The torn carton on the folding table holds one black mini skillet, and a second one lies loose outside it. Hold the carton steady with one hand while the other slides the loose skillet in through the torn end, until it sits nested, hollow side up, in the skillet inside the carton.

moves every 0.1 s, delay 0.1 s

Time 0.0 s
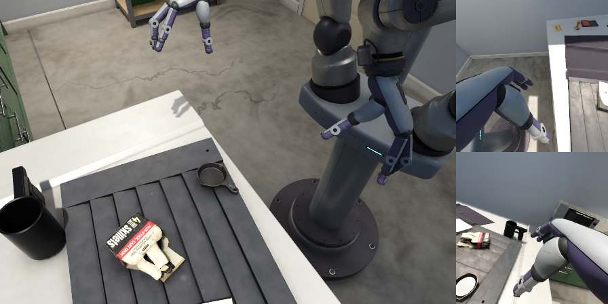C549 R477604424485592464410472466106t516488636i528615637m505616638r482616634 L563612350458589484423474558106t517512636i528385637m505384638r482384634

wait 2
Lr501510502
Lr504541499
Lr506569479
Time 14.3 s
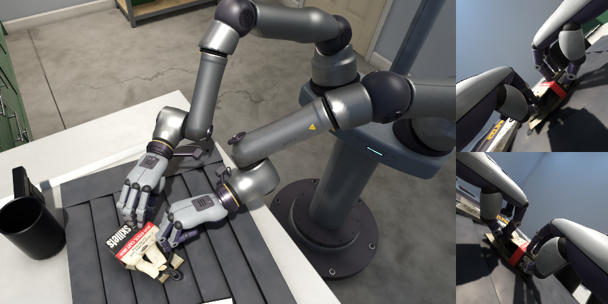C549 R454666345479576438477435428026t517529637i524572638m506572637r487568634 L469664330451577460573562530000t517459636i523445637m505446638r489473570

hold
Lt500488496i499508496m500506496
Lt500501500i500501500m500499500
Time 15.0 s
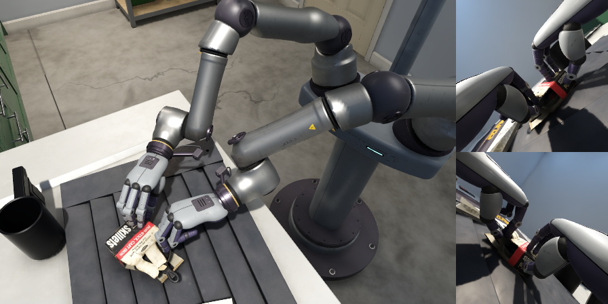C549 R454666345479576438477435428026t517530637i524572638m505572637r487568634 L469664330451577459573562530003t517462636i523442638m505443638r489473570

Lt500508500i501487501m500488500r500499507
Li501488500r500499510
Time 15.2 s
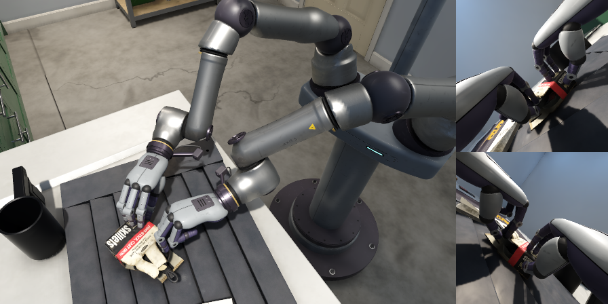C549 R454666345479576438477435428026t517530637i524572638m506572637r487568634 L469664330451577459573562530006t517463636i523440638m505442638r489472571

Lt500504501i501492500m500491500r500499510
Lt500500501m500495500r500498510
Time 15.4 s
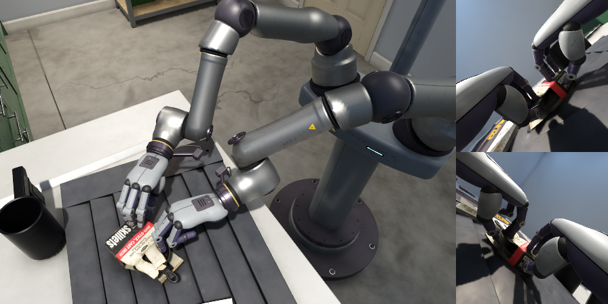C549 R454666345479576438477435428026t517530637i524572638m506572637r487568634 L469664330451577459573562530020t517469636i524431638m506434638r489472578

Rt500506498i500495499m500498500r500499500 Lt500497500m500496500r500498508
Lt500498500m500496501
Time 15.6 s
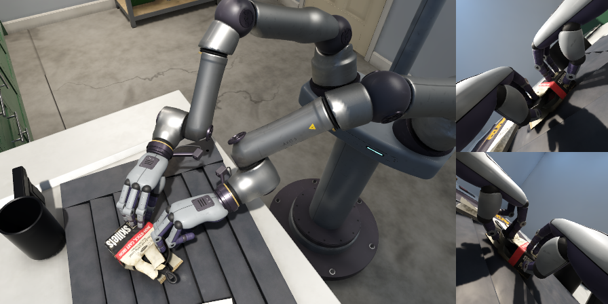C549 R454666345479576438477435428025t517530637i524572638m506572637r487568634 L469664330451577459573562530021t517469637i524430638m505432637r489471584

Lm500496501
hold
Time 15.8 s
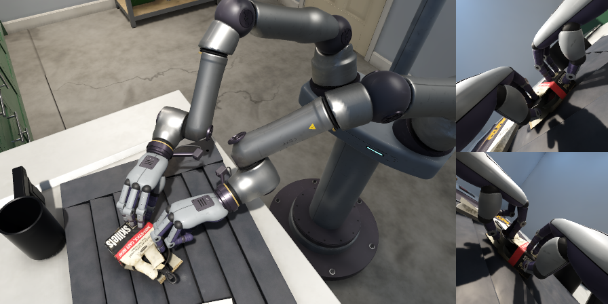C549 R454666345479576438477435428024t517531636i524571638m506572637r487568634 L469664330451577459573562530020t517467637i524430638m505431637r489470587

L500498499r500500501
L502493498m500497501
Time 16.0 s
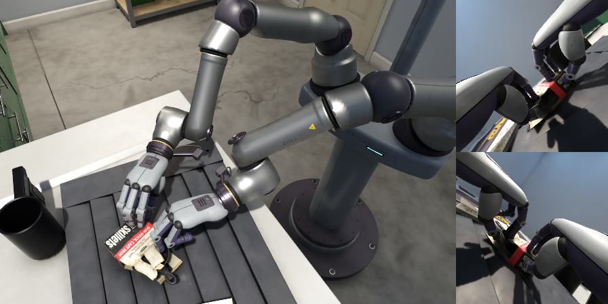C549 R454666345479576438477435428023t517532636i524571638m506572638r487568634 L469664330451577459573562530021t517467637i524430638m505430637r489470587

L509492492
L518496484m500499501
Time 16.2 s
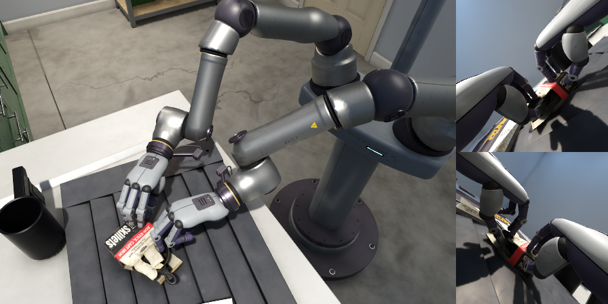C549 R454666345479576438477435428023t517532636i524571638m506572637r487568634 L470662330451577459573562530021t517467637i524430638m506428638r489470588

L525500478m500502500
Rt499504500i500495499r500498499 L528502475
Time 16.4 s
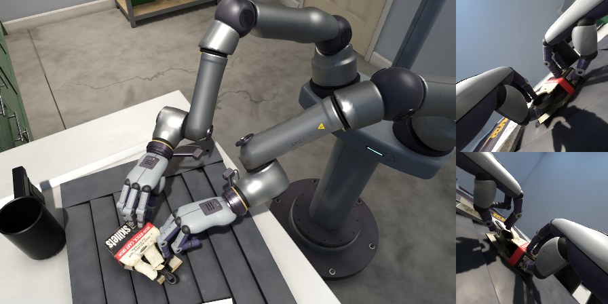C549 R454666345479576438477435428023t517532636i524571638m505572637r487568634 L475661325451577459573562530022t517467637i524430638m506428638r489470588

L527504473
L524507471
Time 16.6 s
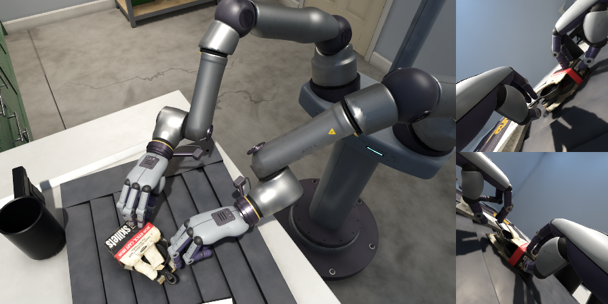C549 R454666345479576438477435428023t517532636i524571638m506572637r487567634 L481662320451577459573562530021t517467637i524430638m505430638r489470588

L517508470
Rr500501500 L508508471
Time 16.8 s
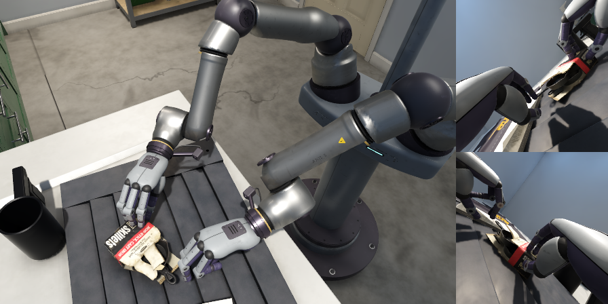C549 R454666345479576438477435428023t517532637i524571638m506572637r487566633 L486664313451577460573562529021t517467637i524430638m505430638r489470588

L499506480
L491503495
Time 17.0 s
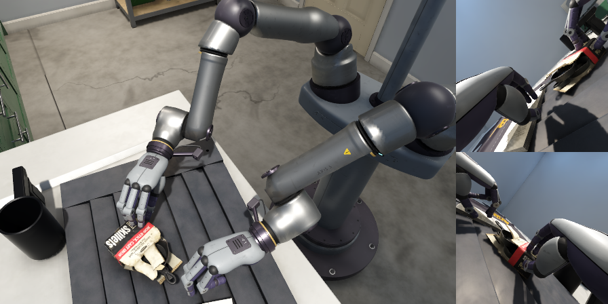C549 R454666345479576438477435428022t517532637i524571638m506572637r487567633 L487665307451577459573562530021t517467637i524430638m506430638r489470588

L487501506
L488500510
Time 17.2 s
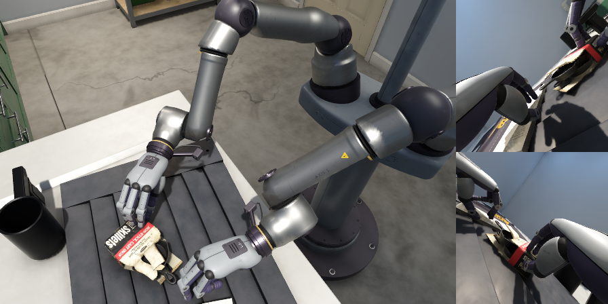C549 R454666345479576438477435428022t517532637i524571638m505572637r487567633 L484665307451577460573562529021t517467637i524430638m506430638r489470588

L489500511
L489499511
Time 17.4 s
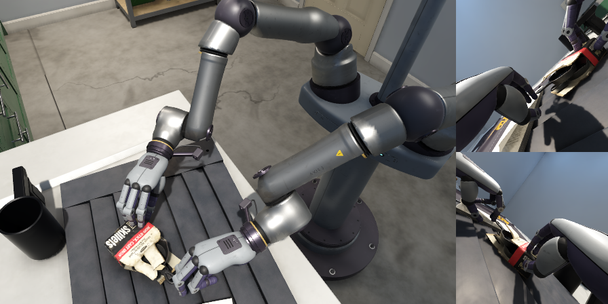C549 R454666345479576438477435428022t517532637i524571638m505572637r487567633 L482666309451577459573562530021t517467637i524430638m506430638r489470588

L490500510
L492502508
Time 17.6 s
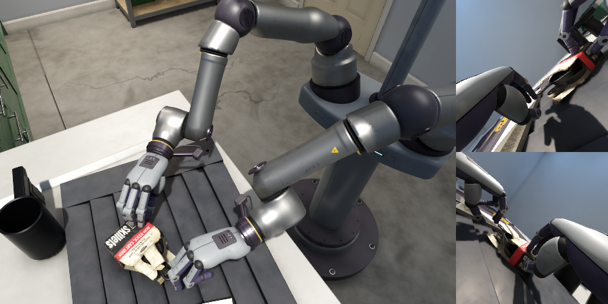C549 R454666345479576438477435428022t517532637i524571638m506572637r487567633 L480665312451577459573562530021t517467637i524430638m506430638r489470588

L494503506
L496503504
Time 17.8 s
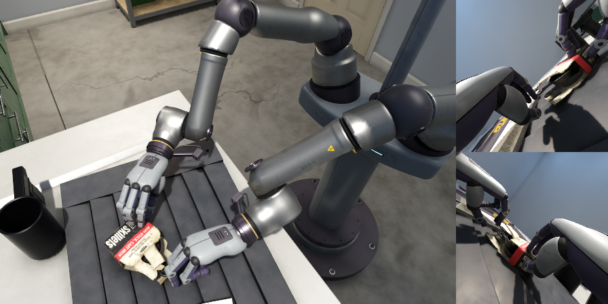C549 R454666345479576438477435428022t517532637i524571638m505572637r487567633 L478666313451577459573562530021t517467637i524430638m505430638r489470588

L497502503
hold
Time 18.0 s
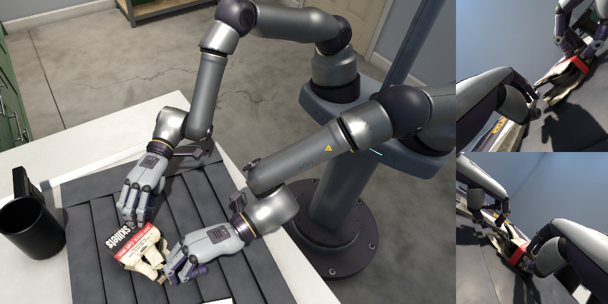C549 R454666345479576438477435428022t517532637i524571638m506572637r487567633 L477667314451577459573562530021t517467637i524430638m506430638r489470588

hold
hold
Rt498503499m500498499 L498502500
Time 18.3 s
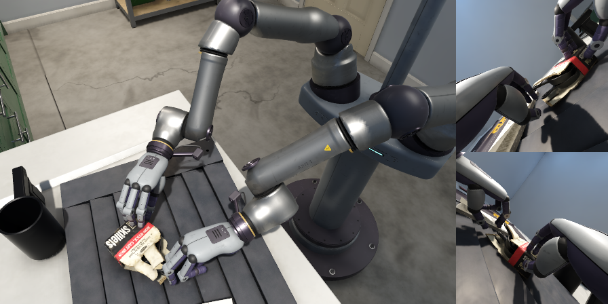C549 R454666345479576438477435428022t517532637i524571638m506572637r487567633 L477667314451577459573562530021t517467637i524430638m506430638r489470588

L498503501
L501502499
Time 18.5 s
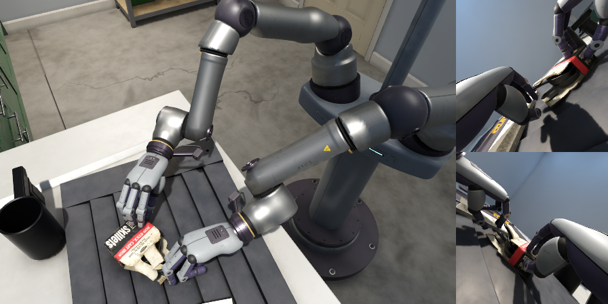C549 R454666345479576438477435428022t517532637i524571638m506571637r487567633 L477667314451577459573562530021t517467637i524430638m506430638r489470588

L503500497
L503500496
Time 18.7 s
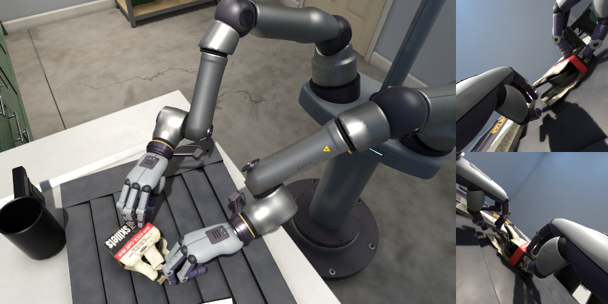C549 R454666345479576438477435428022t517532636i524571638m506571637r487567633 L477667314451577459573562530021t517467637i524430638m505430638r489470588

hold
hold
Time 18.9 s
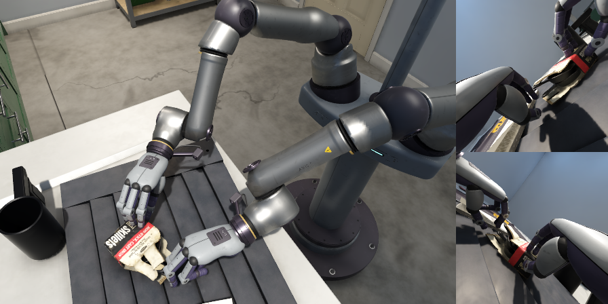C549 R454666345479576438477435428022t517532636i524571638m506571637r487567633 L478667314451577459573562530021t517467637i524430638m505430638r489470588

hold
L500494499
L499488498
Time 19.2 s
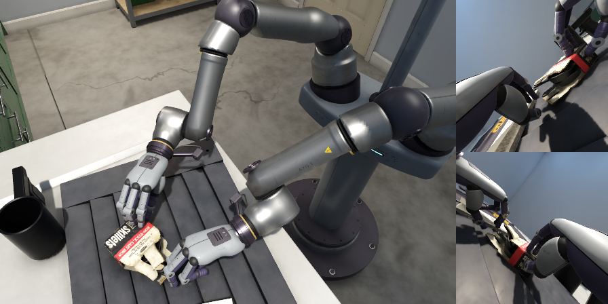C549 R454666345479576438477435428022t517532636i524571638m505571637r487567633 L478667313451577459573562530021t517467637i524430638m505430638r489470588

L498485497
L497484497
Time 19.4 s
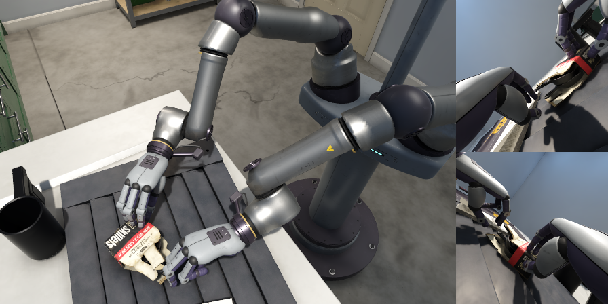C549 R454666345479576438477435428022t517532636i524571638m506571637r487567633 L478665313451577459573562530021t517467637i524430638m506430638r489470588

L495489499
L494498502
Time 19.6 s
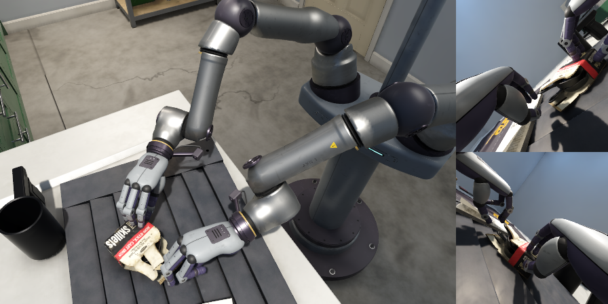C549 R454666345479576438477435428022t517532636i524571638m505571637r487567633 L477661312451577459573562530021t517467637i524430638m505430638r489470588

L495504502
L497506501
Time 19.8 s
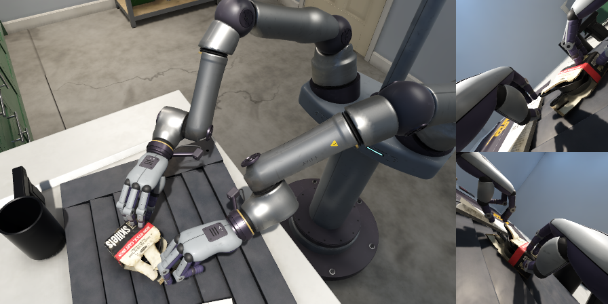C549 R454666345479576438477435428022t517532636i524571638m506571637r487567633 L476661313451577459573562530021t517467637i524430638m505430638r489470588

L499507501
L499508501
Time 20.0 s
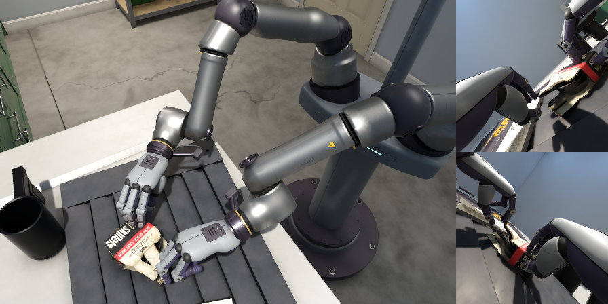C549 R454666345479576438477435428022t517532636i524571638m506571637r487567633 L475662313451577459573562530021t517467637i524430638m506430638r489470588

L500508500
L500507499
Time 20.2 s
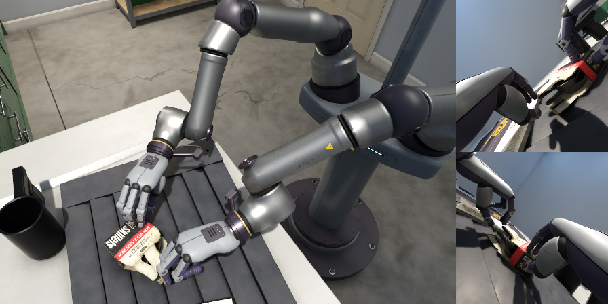C549 R454666345479576438477435428022t517532636i524571638m505571637r487567633 L475663313451577459573562530021t517467637i524430638m505430638r489470588

hold
hold
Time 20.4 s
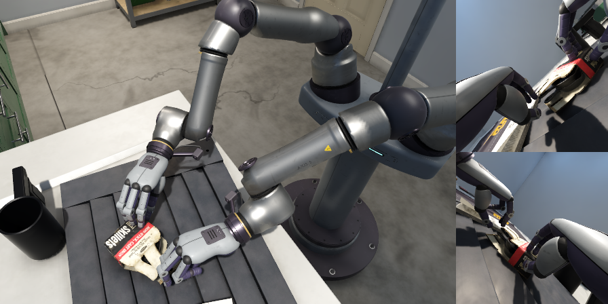C549 R454666345479576438477435428022t517532636i524571638m505571637r487567633 L475665313451577459573562530021t517467637i524430638m505430638r489470588

hold
hold
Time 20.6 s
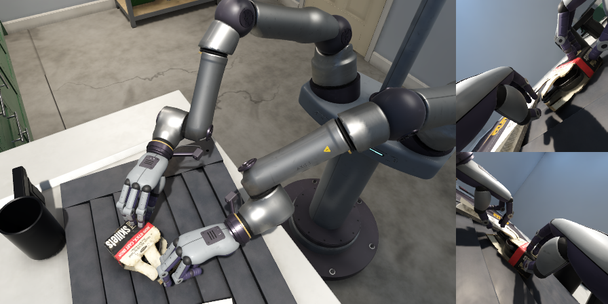C549 R454666345479576438477435428022t516532636i524571638m506571637r487567633 L475665313451577459573562530021t517467637i524430638m506430638r489470588

Rt499503499i500497499m500499500 L504498498
R500501500t500501500i500499500m500499500 L508494495
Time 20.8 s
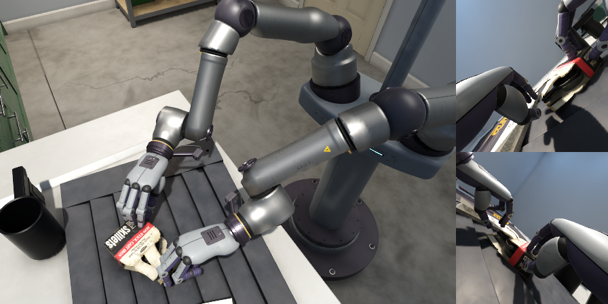C549 R454666345479576438477435428022t516532636i524571638m506571637r487567633 L475665313451577459573562530021t517467637i524430638m506430638r489470588

R503496503t500499500i500501500m500501500 L513488492
R506491506t500498500i500501500m500502500r500502500 L518484492t500502500i500498500m500498500
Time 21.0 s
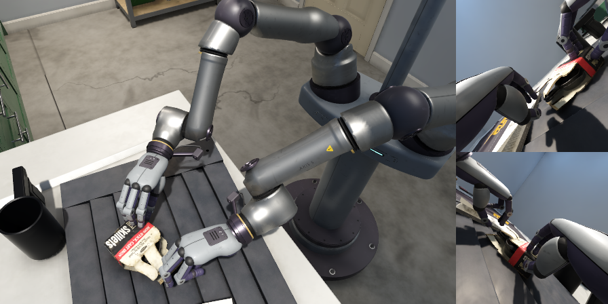C549 R454666345479576438477435428022t517532636i524571638m505571637r487567633 L477664312451577459573562530021t517467637i524430638m505430638r489470588

R510484511t500497500i500504500m500503500r500504500 L523476496t500508500i501492500m500492500
R514479516t500491500i501509500m500509500r499513500 L527471502t500513500i501487500m500487500
